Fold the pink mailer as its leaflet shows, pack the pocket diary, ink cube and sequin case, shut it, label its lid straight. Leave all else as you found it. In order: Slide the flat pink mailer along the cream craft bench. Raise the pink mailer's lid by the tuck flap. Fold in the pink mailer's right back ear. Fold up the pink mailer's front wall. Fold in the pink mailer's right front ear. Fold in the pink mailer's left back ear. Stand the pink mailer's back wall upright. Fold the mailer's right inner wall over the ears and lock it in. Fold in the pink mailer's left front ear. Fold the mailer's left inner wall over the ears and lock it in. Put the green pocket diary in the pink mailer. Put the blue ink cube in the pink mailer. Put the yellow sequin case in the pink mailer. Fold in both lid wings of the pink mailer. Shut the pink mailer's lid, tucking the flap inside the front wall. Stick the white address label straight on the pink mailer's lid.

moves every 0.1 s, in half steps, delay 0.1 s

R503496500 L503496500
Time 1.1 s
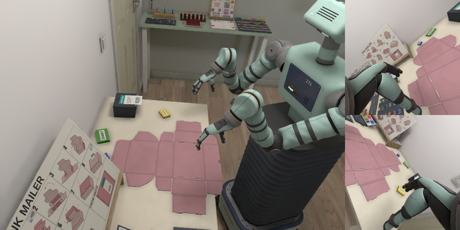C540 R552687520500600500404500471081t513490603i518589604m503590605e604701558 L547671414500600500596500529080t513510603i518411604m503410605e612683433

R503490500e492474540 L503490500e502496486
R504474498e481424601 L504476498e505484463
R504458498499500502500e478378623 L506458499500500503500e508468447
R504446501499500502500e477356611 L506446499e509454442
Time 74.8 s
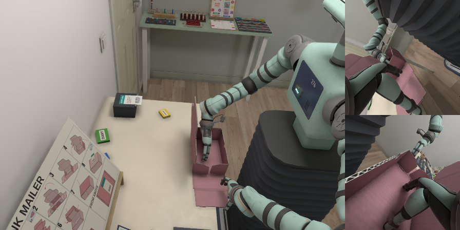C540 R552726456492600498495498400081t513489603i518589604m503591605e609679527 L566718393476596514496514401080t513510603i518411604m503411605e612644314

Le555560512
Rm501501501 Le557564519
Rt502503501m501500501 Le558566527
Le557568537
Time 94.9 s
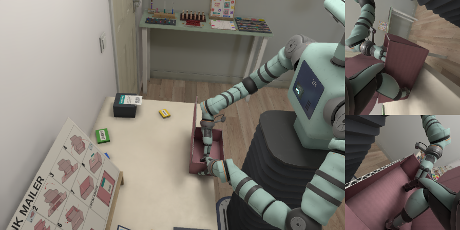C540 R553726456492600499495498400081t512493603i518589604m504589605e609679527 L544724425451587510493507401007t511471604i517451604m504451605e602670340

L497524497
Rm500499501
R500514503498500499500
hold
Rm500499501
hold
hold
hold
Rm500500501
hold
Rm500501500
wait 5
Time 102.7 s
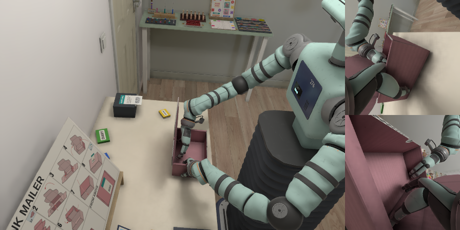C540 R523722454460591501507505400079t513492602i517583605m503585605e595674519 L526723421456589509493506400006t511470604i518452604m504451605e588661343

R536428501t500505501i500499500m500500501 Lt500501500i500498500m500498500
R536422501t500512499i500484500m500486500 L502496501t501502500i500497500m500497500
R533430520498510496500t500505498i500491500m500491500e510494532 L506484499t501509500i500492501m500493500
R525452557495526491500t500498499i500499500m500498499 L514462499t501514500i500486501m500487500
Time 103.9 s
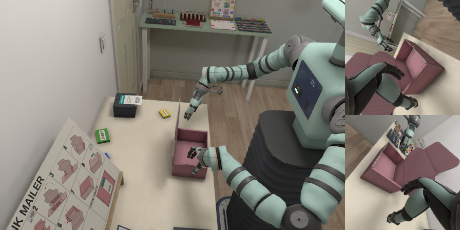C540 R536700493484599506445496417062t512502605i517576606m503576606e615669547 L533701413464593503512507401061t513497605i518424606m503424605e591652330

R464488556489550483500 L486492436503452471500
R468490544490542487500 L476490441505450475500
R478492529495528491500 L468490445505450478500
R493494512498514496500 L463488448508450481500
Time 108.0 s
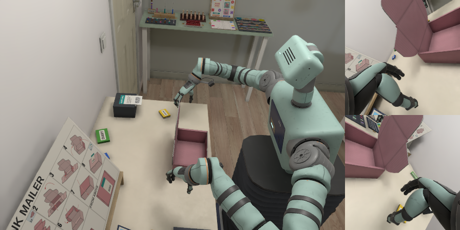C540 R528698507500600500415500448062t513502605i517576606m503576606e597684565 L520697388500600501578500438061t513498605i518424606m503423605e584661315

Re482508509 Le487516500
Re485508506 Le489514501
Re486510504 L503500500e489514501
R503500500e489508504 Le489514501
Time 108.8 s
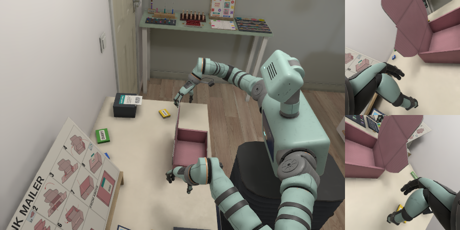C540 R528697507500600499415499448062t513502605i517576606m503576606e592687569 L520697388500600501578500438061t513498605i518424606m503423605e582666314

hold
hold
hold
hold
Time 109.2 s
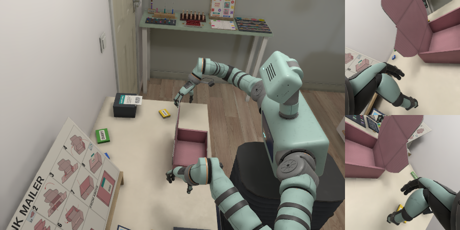C540 R528698507500600499415500448062t513502605i517576606m503576606e591687569 L520697388500600501578500437061t513498605i518424606m503423605e581666314

B502500500
B512500500
L500500500498500499500 B526500500
R492504501 B539500500
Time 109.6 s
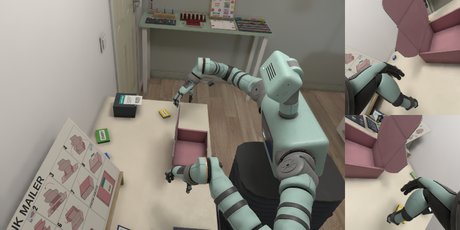C540 R526697507499600499415499448062t513502605i517576606m503576606e589687569 L519697388500600501578500437061t513498605i518424606m503423605e579666314

B547500500
B551500500
B549500500
B541500500
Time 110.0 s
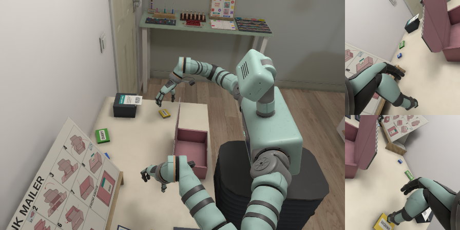C540 R502698508500600499415500448062t513502605i517576606m503576606e570687569 L495698389501600500578499437061t513498605i518424606m503423605e559667315

B529500500
B515500500
hold
hold
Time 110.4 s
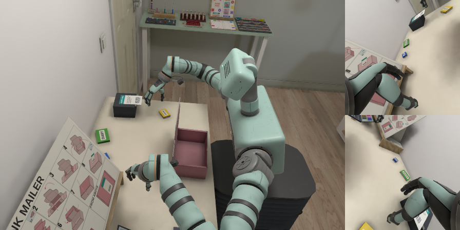C540 R492698509500600499415500448062t513502605i517576606m503576606e557687570 L485698389501600500578499437061t513498605i518424606m503423605e547666315

hold
hold
hold
hold
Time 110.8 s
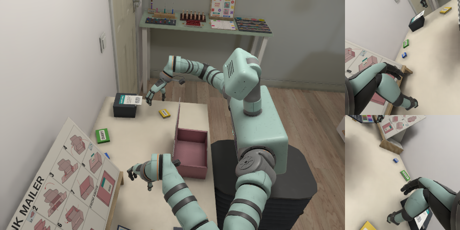C540 R493698509500600499415500448062t513502605i517576606m503576606e557687570 L486698389501600500578499437061t513498605i518424606m503423605e546666316

hold
hold
hold
R476500485500502500500t500497500i500503500m500503500 L494500523499504502500t500501500i500498500m500499500
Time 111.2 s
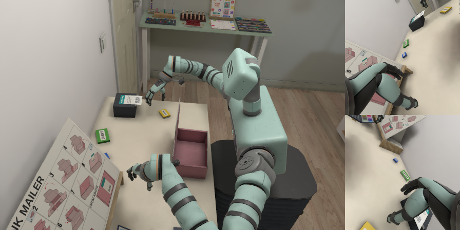C540 R493698509500600499415500448062t513502605i517576606m503576606e557687570 L486697389501600500578499437061t513498605i518424606m503423605e546666316

R448502469500504500500t500492500i500508500m500508500 L485502550497508503500
R427506457500506500500t500489499i500508500m500511500e422516453 L475506570498510506500t500501500
R416506448499508502500i500508499e414522438 L471508585498512509500
R410504443500508503500e416520429 L470506592497514510500
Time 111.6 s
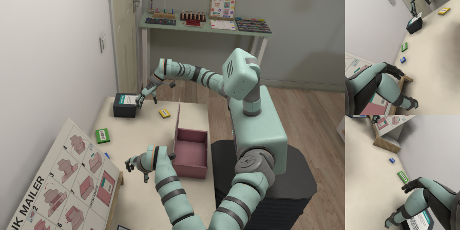C540 R480699502501600499413500451079t512493604i518585606m503585606e546688564 L482699401498600498574500433063t513499605i518422606m503423605e536671321

R410504443500508503500e421514423 L470506592495514509500
R410504443500508503500e428512421 L465508588495514509500
R410508443500508503500e433510418 L455510582498514509500
R410512443500508503500e441508414 L440514572498514509500
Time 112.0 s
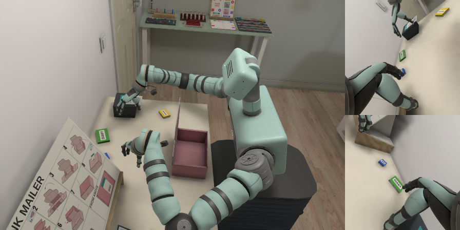C540 R460701490500600500410500456081t512491604i518588605m503588606e529691549 L473701421492600495566502425064t513499605i518422606m503423605e520678337

R413520445499508504500 L430518562497512510500
R422540450499508504500 L425520555497512510500
R432558456500508503500 L423524548498514509500
R446558465500506503500 L424532538499514510500
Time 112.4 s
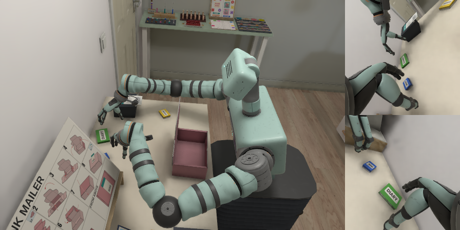C540 R441709478500600499408500462081t512491604i518588605m503588606e518692531 L457706434486599493558503419064t513499605i518422606m503423605e511683354

R459548474 L426542529498512512500
R480528486500502503500 L438542518497510510500
L455536510496508507500
L476520504499506504500
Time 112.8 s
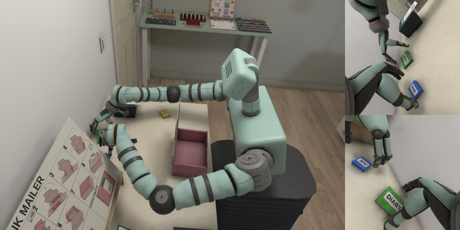C540 R433718474500600500407500464081t512491604i518588605m503588606e515694522 L442715440480598492551504414064t513499605i518422606m503423605e507687367

hold
hold
hold
R501498498
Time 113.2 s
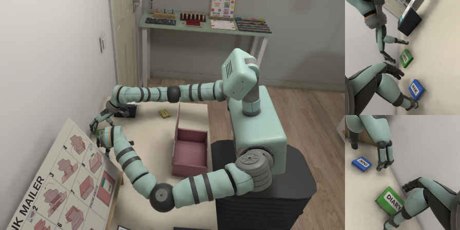C540 R434718474499600500407499464081t512491604i518588605m503588606e515694522 L440717441479597493549504413064t513499605i518422606m503423605e507688369

hold
L501496498
hold
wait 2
R503506497500502500500t500508501i500495501m500496500 L507506495500496500500t500495500i500503500m500505500
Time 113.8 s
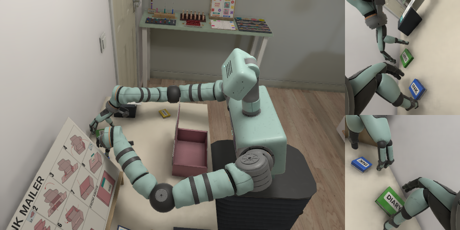C540 R433718474499600500407499464081t512491604i518588605m503588606e515694521 L440717440479597493549504413064t513499605i518422606m503423605e507688369

R499516494500504500500 L509518492500494500500
R494524495i500495500 L505526494m500505500
R490528499t500504500i500496500m500496500 L503526497t500496500i500503500m500505500
R493524502t500503500i500496500m500496500 L503524500t500496500m500505500
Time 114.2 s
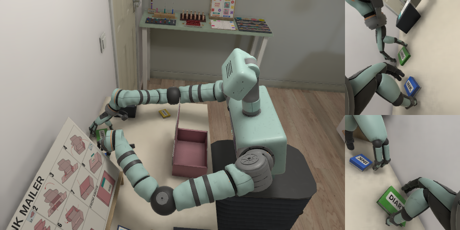C540 R432722473499600500406499466072t513499605i517582606m503584606e515695520 L440722439479597492551504414055t513494605i518425606m503428605e508691368

R499516502t500504500i500496500m500496500 L504516501t500496500i500503500m500505500
R503506500t500504500i500496500m500496500 L504506501t500496500i500503500m500505500
Rt500504500i500496500m500496500 Lt500496500m500505500
Rt500504500i500496500m500496500 L501498498500498500500t500496500i500503500m500505500
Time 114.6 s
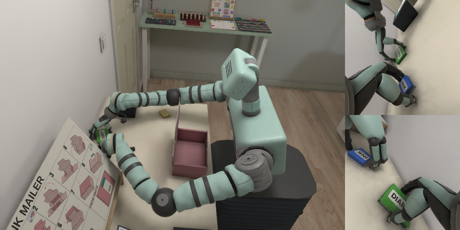C540 R431726473499600500406499466063t513503605i517577606m504579606e515697519 L441725439479597492551504414046t513490605i518428606m504434606e509693368

Rt500504500i500496500m500495500 Lt500496500i500503500m500505500
Rt500504500i500496500m500495500 L503496500t500496500i500503500m500505500
Rt500499500i500496500m500495500 Lt500496500i500504500m500505500
Ri500496500m500495500 Lt500496500i500505500m500506500
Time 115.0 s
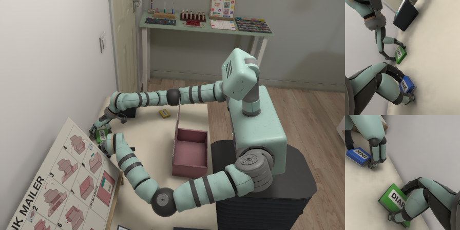C540 R431726473499600500406499466055t513506605i517572606m504573606e515697519 L440725439479597492552504415037t513486605i518432606m504439606e509693368

Ri500501500m500495500 Lt500501500i500505500m500501500
Rm500495500 Li500506500
Rt500504500i500499500m500499499 Li500507499
Rt500511500i500493500m500498499 Li500507499
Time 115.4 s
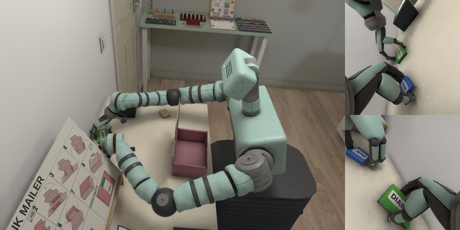C540 R431726473499600500406499466055t513503605i517572606m504569606e515697519 L440725439479597492552504415034t513487605i518438606m503441606e509693368

Rt501518499i500489499m500496499 Li500506500
Rt501517499i500490499m500494499 Lt500495499i500502499m500502499
Rt501517499i500489499m500493499 Lt500488498i500504499m500504499
R503494500m500492499 L503494500t501482496i499508497m500506498
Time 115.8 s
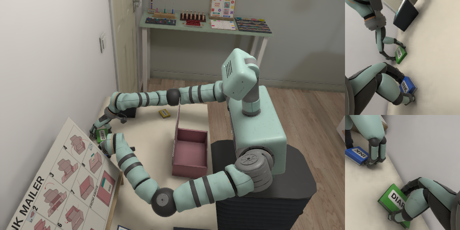C540 R431726473499600500406499466051t513506605i518570605m504570605e515697519 L440725439479597492552504415032t513487605i518442605m504441605e509693368

R504478501 L503480500t501482496i499510497
R509460502m500493499 L507462498t501483497i499511497m500507498
R524444509 L522450495
R541434519 L539444491500498500500
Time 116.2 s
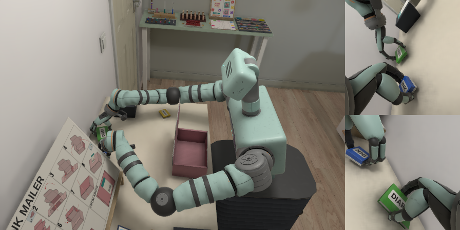C540 R432721474499600500406499466051t513506605i518569605m504569605e515696520 L441720439479597492552504415030t513484604i517442605m503442605e508691368

R556424526 L557436485500496500500
R567422532500498500500 L570434478500496500500
R576432540 L579446467500496500500
R584450546 L584462458501496498500
